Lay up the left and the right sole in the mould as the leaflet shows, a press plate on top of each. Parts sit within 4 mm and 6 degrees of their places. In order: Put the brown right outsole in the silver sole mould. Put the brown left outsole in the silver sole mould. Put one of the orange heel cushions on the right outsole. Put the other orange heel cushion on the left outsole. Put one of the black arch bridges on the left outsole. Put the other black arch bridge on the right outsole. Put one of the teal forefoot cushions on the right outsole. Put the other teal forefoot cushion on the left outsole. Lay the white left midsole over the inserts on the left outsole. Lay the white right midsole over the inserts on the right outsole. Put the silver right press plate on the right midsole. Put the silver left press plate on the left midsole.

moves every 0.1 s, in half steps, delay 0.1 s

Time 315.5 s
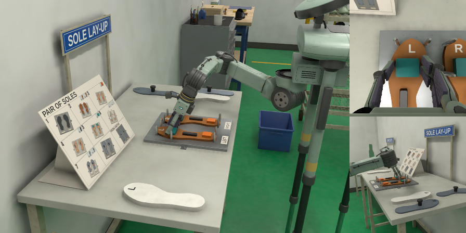C524 R497665600459591510522500597063e558615677

R500468500
R500440500
R499420494e504460488
R501426466497498500500e491460470
R505448432496498499519e473470451
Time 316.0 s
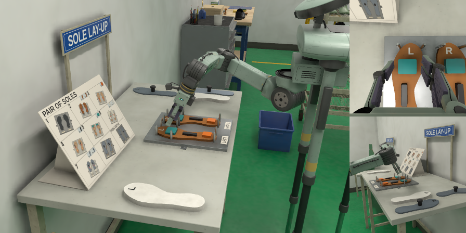C524 R497652599459591509522500597063e558608675

R506470405494498498500e459480435
R507486391493498499500e455484424
R506496385494498501500e456488417
R506500385496498502500e458492414
R506500388496498502500e464494413
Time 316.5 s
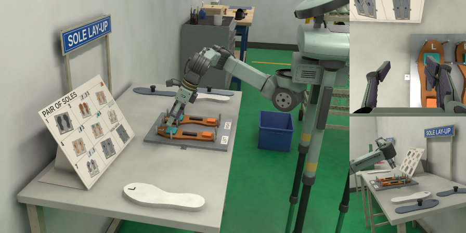C524 R499646570460591504520505598082e547604654

R506502388496498502500e469494410
R506504388e473498405
R506508388499498502500e478500404
R507510391e484502401
R507512391499498502500e489504397
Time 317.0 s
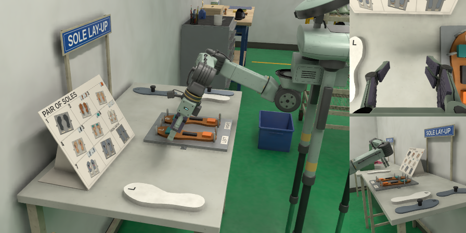C524 R500647543459591502519507598082e540604628

R505514390500498503500e494508394
R507518387502498504500e501510389
R506520388e507514387
R505522390502500504500e516518385
R507524391505500504500e525522380
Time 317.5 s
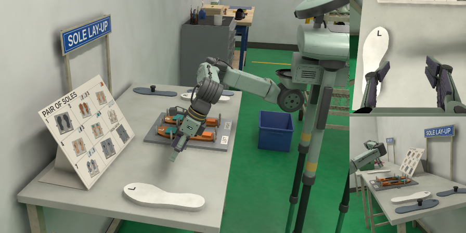C524 R502651514458591503519505598082e541607598

R505526392506500505500e536524383
R504526397505498504500e543526384
R504526407503500505500
R503520431503500505500
R502514458
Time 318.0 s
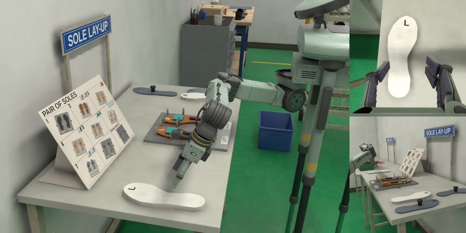C524 R504658487455589508519501598082e552613569

R498508483
R498502496
R497500500500500500500
hold
R500500500
